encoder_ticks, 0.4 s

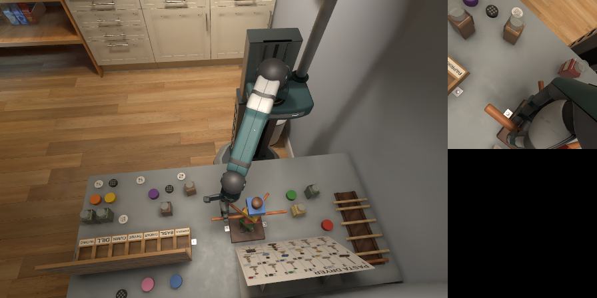R joints 27 41 83 53 154, 608 -279 194, 64 -3 -77, -77 -1 -64, 7, tips 16 35 124, 21 57 126, 5 58 125. Torso joints 696. Base. Camera 849 -337 1115, -51 8 -86, 10 99 3
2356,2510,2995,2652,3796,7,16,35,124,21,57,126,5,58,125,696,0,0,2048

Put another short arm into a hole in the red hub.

2356,2511,2993,2652,3801,21,15,28,125,21,65,126,5,65,126,696,0,0,2049
